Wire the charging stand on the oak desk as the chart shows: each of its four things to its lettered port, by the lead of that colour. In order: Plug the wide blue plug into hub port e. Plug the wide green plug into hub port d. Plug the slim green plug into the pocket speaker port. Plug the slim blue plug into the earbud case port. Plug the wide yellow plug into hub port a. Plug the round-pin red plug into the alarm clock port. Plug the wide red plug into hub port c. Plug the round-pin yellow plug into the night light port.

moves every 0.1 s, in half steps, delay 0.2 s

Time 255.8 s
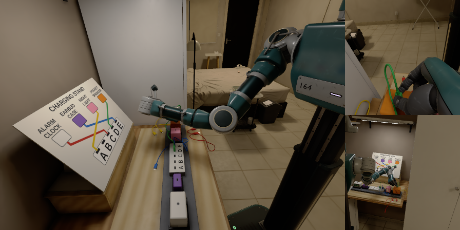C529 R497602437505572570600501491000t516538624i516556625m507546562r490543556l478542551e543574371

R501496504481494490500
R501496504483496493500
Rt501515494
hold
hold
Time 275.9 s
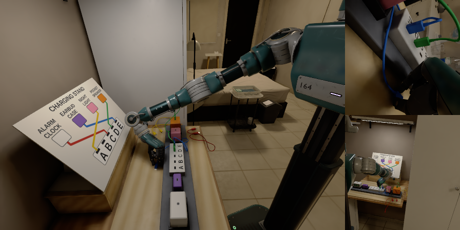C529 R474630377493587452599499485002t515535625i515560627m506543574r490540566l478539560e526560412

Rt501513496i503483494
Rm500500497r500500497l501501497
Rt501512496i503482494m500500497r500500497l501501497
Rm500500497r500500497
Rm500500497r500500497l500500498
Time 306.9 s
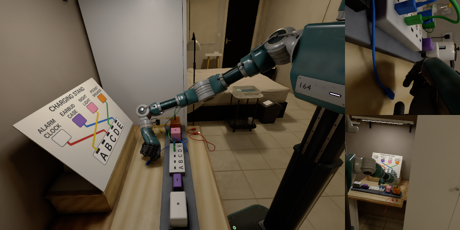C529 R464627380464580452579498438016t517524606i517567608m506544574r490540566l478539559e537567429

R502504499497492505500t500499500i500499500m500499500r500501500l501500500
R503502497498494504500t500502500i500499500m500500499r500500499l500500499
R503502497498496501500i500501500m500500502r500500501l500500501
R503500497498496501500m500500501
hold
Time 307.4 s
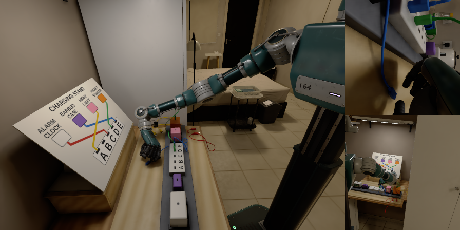C529 R463628379464577447583500444013t517526606i517565608m506544573r490540565l479539559e535567426

hold
hold
hold
R504508502500502500500
R504518502
R506520500
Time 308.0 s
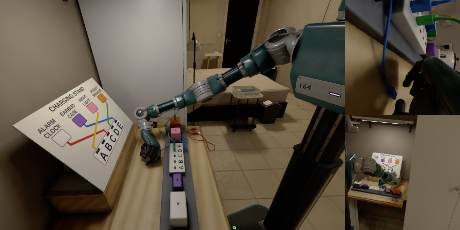C529 R463629379465576446584500445013t517527606i517566607m506543574r490540566l479539560e535567426

R504516499
R504512499
R503508497
R504504499
hold
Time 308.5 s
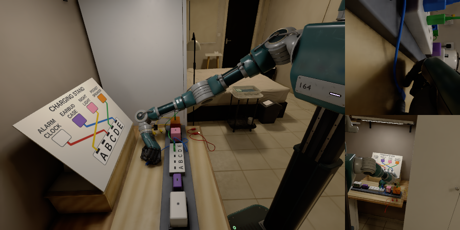C529 R463633380464576446583500444012t517528606i517567607m506543574r490540566l479539560e534567423

hold
Rt501504501i501496501
hold
hold
Rt500503500i500495500
Ri500495500
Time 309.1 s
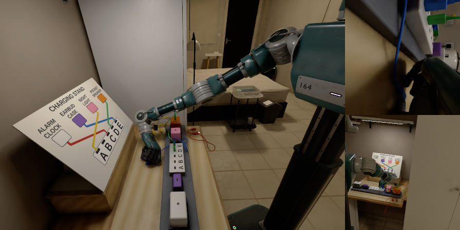C529 R463633380464576446583500445009t517530607i518565608m506543574r490540566l479539560e533566422

Rt501502500i501495500
Rt501502500i501495500
Rt501502500i501495500
Rt500503500i500494500
hold
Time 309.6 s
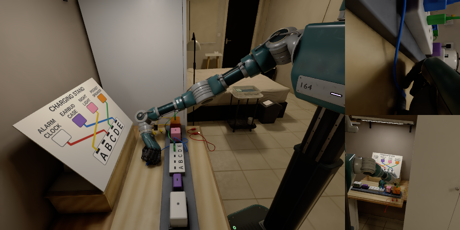C529 R463633379464576446583499445005t517533607i518563608m506543574r490540566l479539560e533566422

Ri501494500
Rt501499500
Rt501498499i501498499
Rt501501498i501496497m500500499r500500499l500500499
Rt500505497i501494496m500500497r500500497l500500497
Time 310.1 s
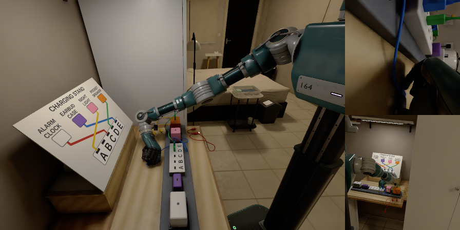C529 R464633379465576446583499445003t518534607i518561609m506543574r490540566l479539560e533566422

Rt500506498i501492497l501500497
Rm500500497r500500497
Rm500500497r500500497l501501498
Rt501504498m500500497l500500498
Rm500500497r499500497l500500498
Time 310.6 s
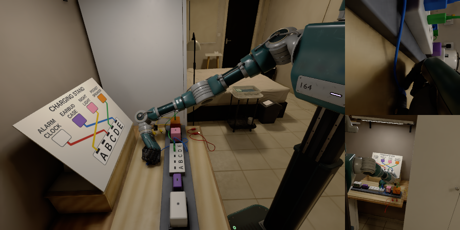C529 R463633379464576446583499445001t517535605i518560607m506543570r491540562l479540556e533566422

Rm500500497r499500497l500500498
hold
Rt501507497i502491496m500500497r500501498l500501498
R504500502r500501498l500501498
R504496499504504499500i502490496m500501498
R503492495509508495500r500501499l500501499
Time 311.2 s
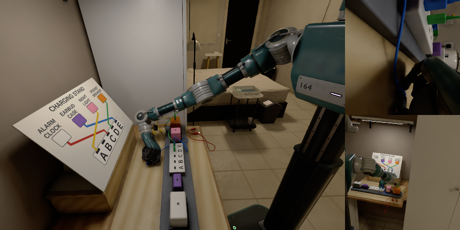C529 R463633379464576446583499445001t518536605i518560607m506544565r490541558l478540553e533567422

R507486486513514491500t500508496m500501499l500501499
R509476476516522488500t500505498i501493497m500501499r500502499
R515474471519534486500t500503499i500496498
R519472470520542483500
R525476468517548480500e528514529
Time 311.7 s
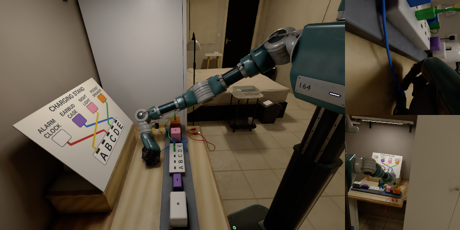C529 R464631377464584459576500434002t518535606i519559608m506545563r490542556l478542551e537568429

R526480466514554480500m500500501
R530486468511556479500
R532492469508554479500
R532498472506550479500
R530504474504546480500
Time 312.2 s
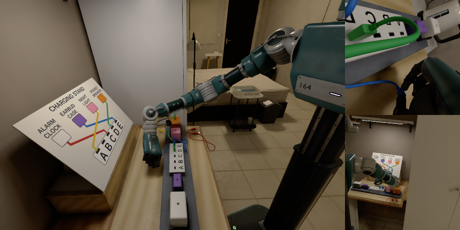C529 R470626370468594486540500408002t518535606i518559608m506545564r490543556l478542551e544571437

R528508478502538485500
R524512482502532490500
R518512487500524494500
R513514491499516498500
R509514495500508500500
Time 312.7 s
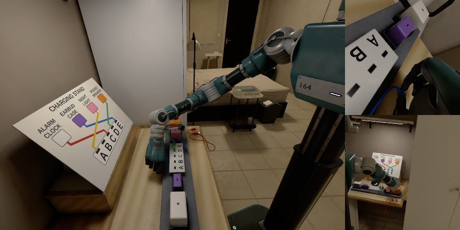C529 R476629365478598499506500400003t518534606i518559608m506545564r490543556l478542551e548573438

R505512496
R503508497
hold
hold
hold
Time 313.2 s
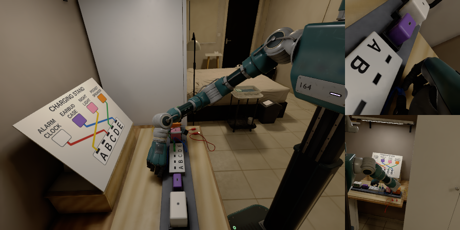C529 R477631364478598500501500400003t517534606i518559608m506545564r490543556l478542551e549575438

hold
hold
hold
hold
hold
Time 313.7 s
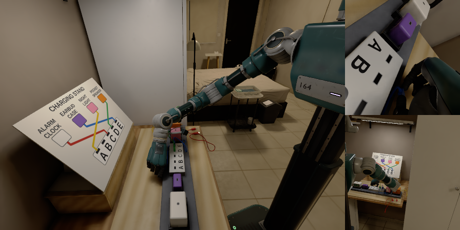C529 R477632364479598500501500400003t517534606i518559608m506545564r490543556l478542551e549575438

hold
R504500499t501503498i501497498r500500501l501500501
R504502499t501502499m500499501r500499502l501499502
R507504499i500498499m500499502r500499503
R507504499m500499503l500499502
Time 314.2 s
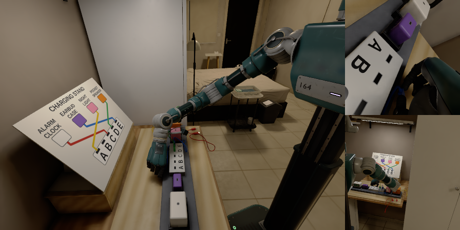C529 R478632365479598500501500400003t518534606i518559608m506545564r490543556l478542551e549575438

R508504501r500500502
R507504499m500500502l500500501
hold
hold
Rt501504499i501496498m500500499r500500499
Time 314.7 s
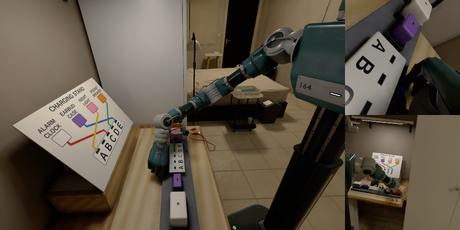C529 R478633365479598500501500400002t518534606i518559608m506544567r490542560l478541554e549575439

hold
Rt501505498
R503498497t501508496i501492496
R503492497t501512494i502489494m500500499r500500499l500500499
R499478498t501510496i502490495m500501498r499501498l500501498
R496462498503498500500t501506498i501494497m500501497
R495448486516490497500t501505498r500501498l500501498
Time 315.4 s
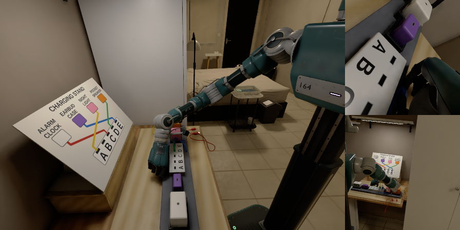C529 R478631365479598500501500400002t518535606i518559608m506544565r490542558l478541553e549575439

R498442470530482492500
R500440455542472487500
R506442449549464480500t501507496i502493496
R509446450551456476500t501508496i501493496
R512450453548452473500t501510495i501492496
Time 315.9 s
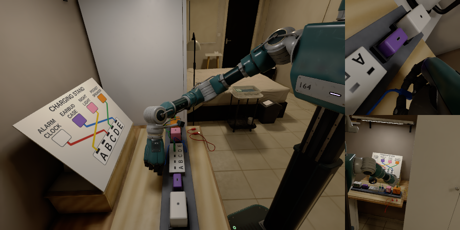C529 R478618359485596522520525405002t517534606i519557607m506545563r490543556l478542551e535567427

R514454458544448469500t502511495
R517456461539446466500t502512494i502491495
R519460467531444462500
R522466470524440463500e482440377
R521472476518440466500e491438390
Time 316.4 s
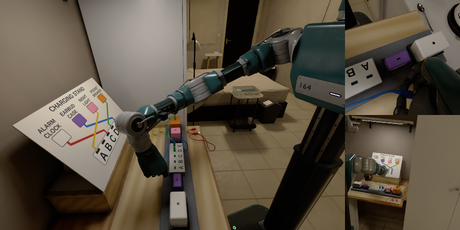C529 R481607350493586551566542438001t518535606i519557607m506545563r490543556l478542551e522553396

R520478483513444470500e500446404
R518484490507448472500e508464418
R517488493506450476500t501509495i501492496e511474434
R520490493503448479500t501506497i500495498m500500499r499500499e506474449
R522494491501442477500t501505498i500496498e506472465
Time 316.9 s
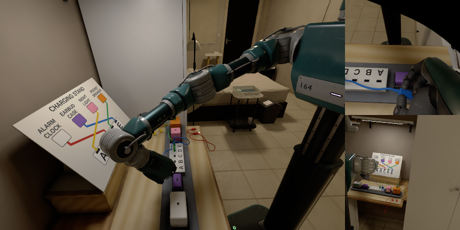C529 R485602346489583555595525483001t518535606i519558607m506545563r490543556l478542551e522542375

R523496493500436479500e500474482
R524500494500432482500e495480497
R524502497500430484500t500506497i501494497e492474507
R524506500499428487500t500507496i501493496e489480512
R524506500501428492500t501508496i502492496e489484521
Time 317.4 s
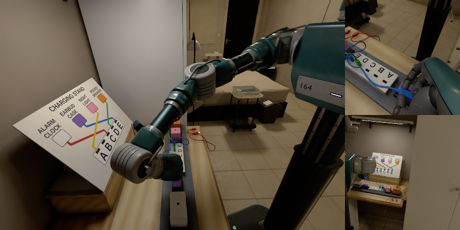C529 R489602344474585545592508538002t518535606i518558608m506545562r489543556l478542551e521535373

R524508500503428497500t501509495i502491495
R521508500503428503500t501510495i502490495
R521510500505428506500t501511495
R521512503508430512500i502489495
R520512501509434516500t501509496i502491496
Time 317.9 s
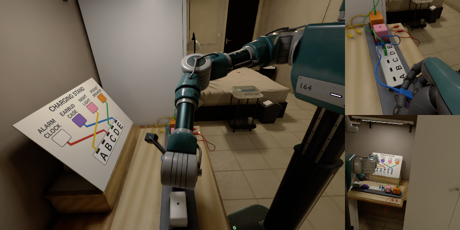C529 R493604344453585523551505586001t518536605i519558607m506545562r489543556l478542551e518530379

R517512501509442519500t500506497i500494497
R514514501509452519500t500504498i499495497
R513524502506464516500
R508528501505476512500
R506520500504488507500t500505498
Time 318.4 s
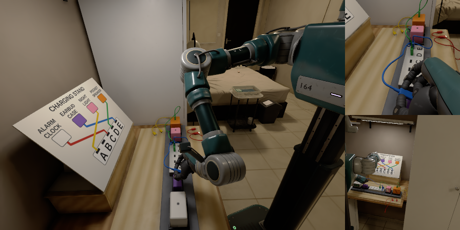C529 R496608344434575502505501600002t518535606i518558608m506545562r489543556l478542551e518527380

hold
hold
hold
R510498502499502487500t500507497i501494497
R517498504499500474500
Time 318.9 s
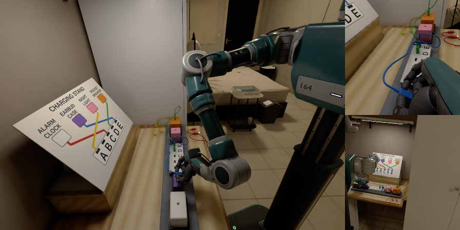C529 R496611344432573500500500600002t518535606i519558608m506545562r489543556l478542551e518529378

R524504506500500463500i501493497
R527514506501500459500
R524524503501500462500
R521528500500500470500
R514528501501500483500
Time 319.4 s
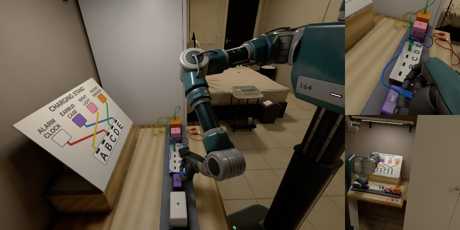C529 R502614345456590500500500600001t518535606i518558608m506545562r489543556l478542551e517528384

R507524499
R503522500
R502518499
R500514500
R500514500
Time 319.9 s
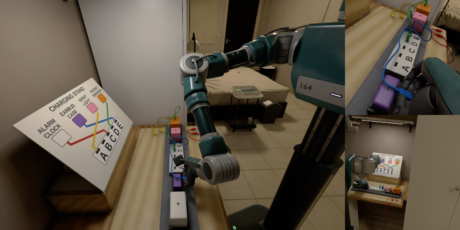C529 R503621345463593500500500600001t518535606i518558608m506545562r489543556l478542551e517532384

R500510500
R502506499
hold
hold
hold
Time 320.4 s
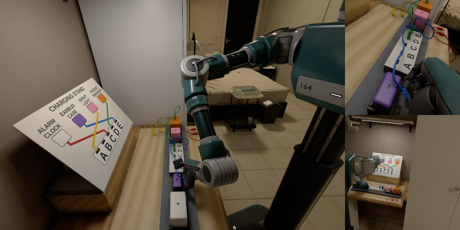C529 R503623345462593500500500600001t517535606i518558608m506545562r489543556l478542551e518534384

hold
hold
hold
R502500499
hold
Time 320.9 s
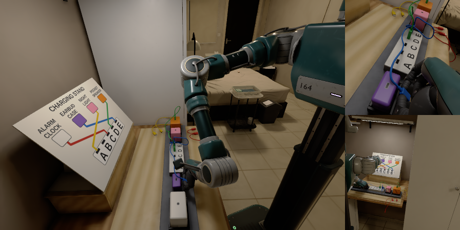C529 R503623345462593500500500600001t517535606i518558608m506545562r489543556l478542551e518533384

hold
hold
hold
hold
hold
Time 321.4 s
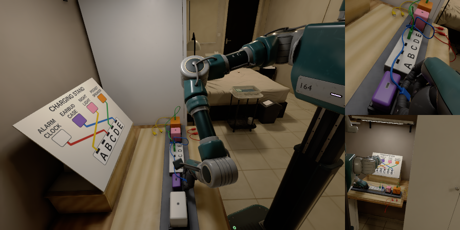C529 R503623345462593500500500600001t517535606i518558608m506545562r489543556l478542551e518534384

hold
hold
hold
hold
hold
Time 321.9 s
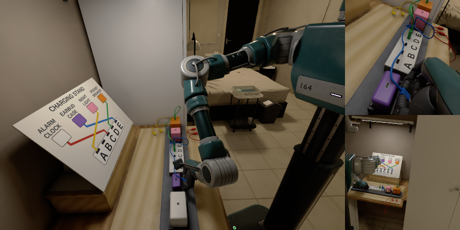C529 R503623345462593500500500600001t517535606i518558608m506545562r489543556l478542551e518534384

hold
hold
hold
hold
hold
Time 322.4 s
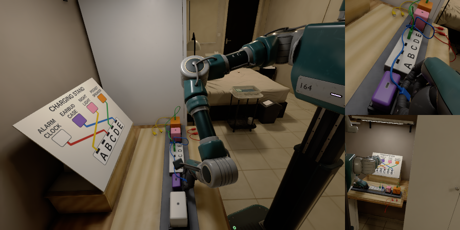C529 R503623345462593500500500600001t517535606i518558608m506545562r489543556l478542551e518534384

hold
hold
hold
hold
hold
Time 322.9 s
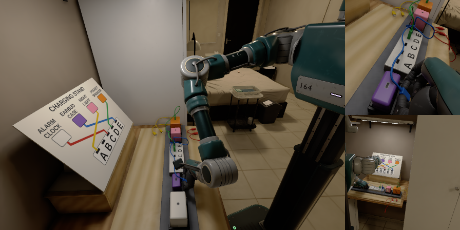C529 R503623345462593500500500600001t517535606i518558608m506545562r489543556l478542551e518534384

hold
Rt502506498i502492495
hold
hold
hold
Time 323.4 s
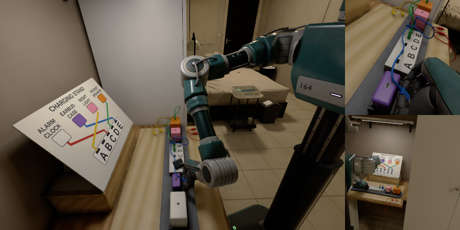C529 R503623345462593500500500600002t518535606i519558608m506545562r489543556l478542551e518534384

R504494499
R507490499t501508497
R509480498500500506500
R507472499499500514500
R504464499500500527500
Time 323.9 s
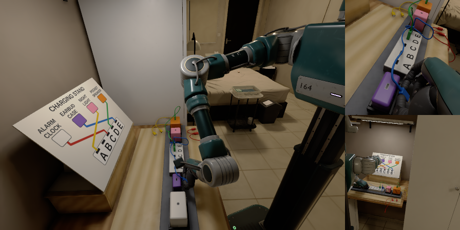C529 R504621345461592500500500600001t519535606i519558608m506545562r489543556l478542551e517532384

R500462497499500538500
R493466495501500547500
R486472493501500552500
R481482493501500552500
R479492494500500551500
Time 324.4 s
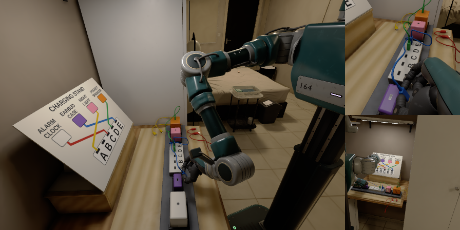C529 R501612345433574500500500600001t519535606i519558608m506545562r489543556l478542551e518530379

R482502497500500543500
R485506498499500535500
R490504498500500524500
R496504498499500514500
hold
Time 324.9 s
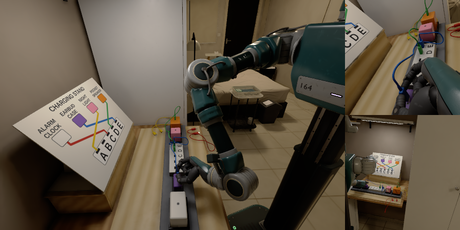C529 R495611344412547500500500600001t519535606i519558608m506545562r489543556l478542551e522536371

hold
hold
R502502499513510502500e511522488
R503504497522518504500
R506506498518516503500
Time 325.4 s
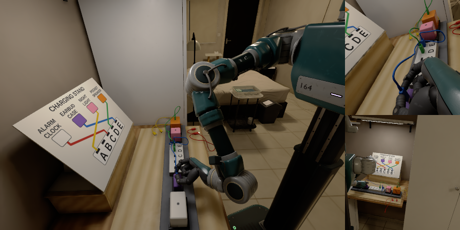C529 R495611344411545503502498600001t519535606i519558608m506545562r489543556l478542551e522538370

R504502499
R501500502
hold
hold
hold
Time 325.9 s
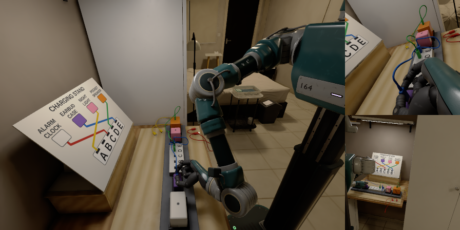C529 R495612344411543512509490599001t519535606i519558608m506545562r489543556l478542551e525541367

R504502499503500503500t501508496i501492495
Rt501509496i501491495
R504504499504500502500
R502504499t500509496
Rt500510495i502490494
R503504497t500512494i502488493
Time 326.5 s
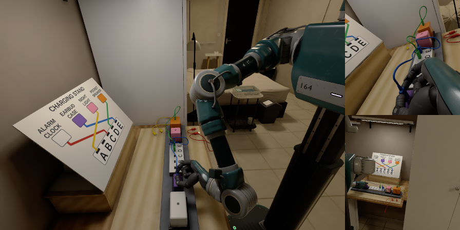C529 R495613344410542513509488599001t519535606i518558608m506545562r489543556l478542551e526542366

Rt501514493i503487492
Rt501515492i503485491
Rt501517491i504483489
Rt501518490i504482488
hold
